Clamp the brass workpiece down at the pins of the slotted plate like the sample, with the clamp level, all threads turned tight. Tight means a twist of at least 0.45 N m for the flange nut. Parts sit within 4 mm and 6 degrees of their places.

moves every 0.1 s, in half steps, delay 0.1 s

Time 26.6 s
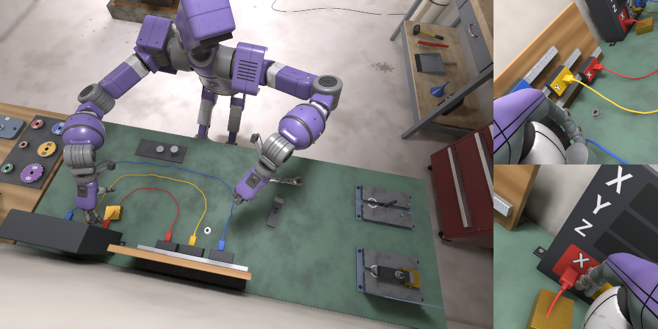C566 R378707296501600500482500402096t515488623i523606624m506606625r490540566e362677390 L505682302499600500568500574023t515472624i525434625m506434625r490457556e569642376

R500536500
R500530500
R500518500i501500500
hold
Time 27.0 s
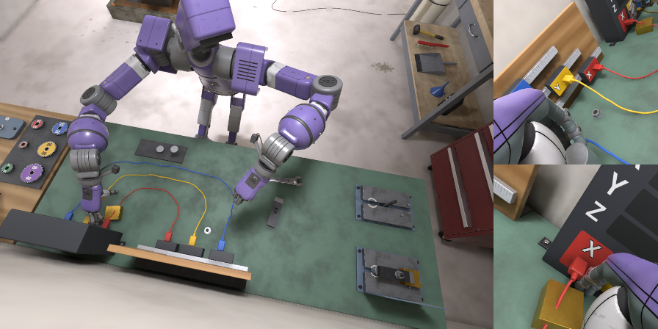C566 R377714296501600500482500402096t515488623i523606624m506606625r490540566e362679391 L505682302499600500568500574023t515472624i525434625m506434625r490457556e569642376

Lt503471489
hold
Rt500503501i500494501m500497500
Rt500508501i500488501m500492500
Rt500512501i500486501m500488500
Rt500511500i501500500m500488500
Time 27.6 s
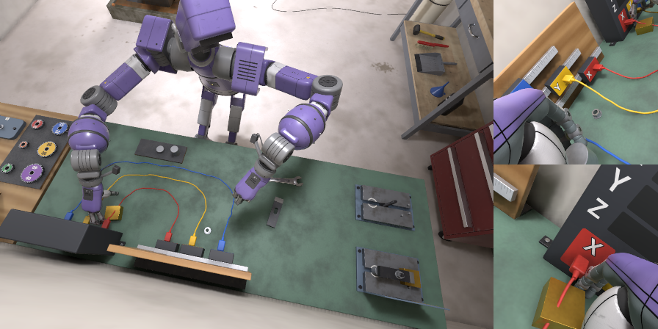C566 R377714296501600500482500402087t515496624i523596625m506598625r490540566e362679391 L505682302499600500568500574023t515472624i525434625m506434625r490457556e569642376

Rt500511500m500488500
Rt500512500i500504500m500488500
Rt500514500m500488500
Rt500512500m500488500
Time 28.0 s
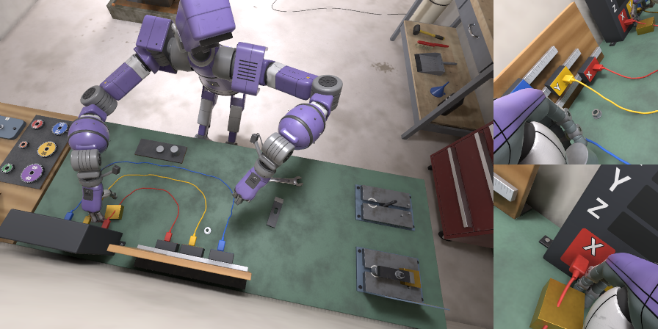C566 R377714296501600500482500402066t515511624i523600625m506583625r490540566e362679391 L505682302499600500568500574023t515472624i525434625m506434625r490457556e569642376

Rt500499500i500498500m500499500
Rt500509499i500490501m500495499r500500499
Rt502524495i500482502m500488497r500500497
Rt503540488i499476501m500480494
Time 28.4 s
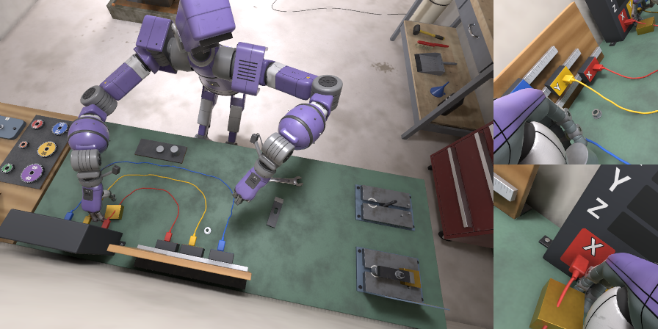C566 R377714296501600500482500402045t516524623i523593626m506575625r490540565e362679391 L505682302499600500568500574023t515472624i525434625m506434625r490457556e569642376

Rt503533487i499478499m500483494r500500497
Rt504533485i498473496m500486495r500500497
Rt504532485i498470496m500491498
Rt504533485i498469496m500493499r500500497
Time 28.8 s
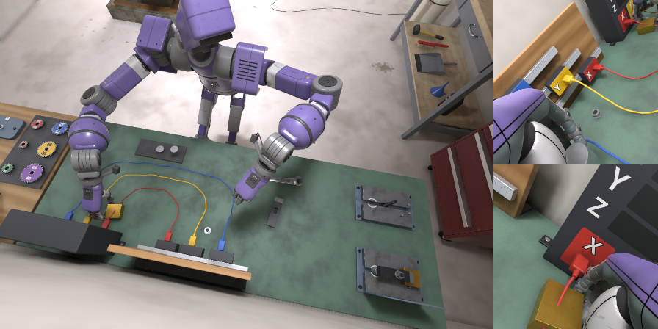C566 R377714296501600500482500402030t516532622i524591626m505561621r490540561e362679392 L505682302499600500568500574023t515472624i525434625m506434625r490457556e569642376

Rt503528488i498474498m500497501
Rt502522492i497478499m501502502r500501497 Lt504471488i496517494
R502498500t502515495i497482499m501505502r500501497
R496498506500502500500t501508498i498485500m501508503
